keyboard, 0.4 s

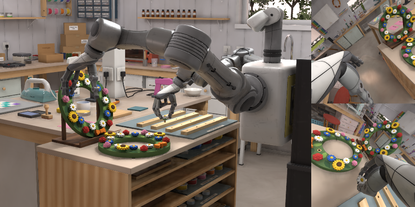R 45 460 2127, 0 100 0, -100 0 -10, 22, tips 15 31 134, 26 69 135, 7 69 135, -11 46 60. L -240 269 1594, 0 100 0, 84 0 -54, 104, tips 9 10 133, 25 -112 135, 6 -113 135, -11 -113 131. Base. Camera 1421, 0 19 98, 100 -1 0

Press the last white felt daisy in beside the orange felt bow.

R> a18 s91 x15
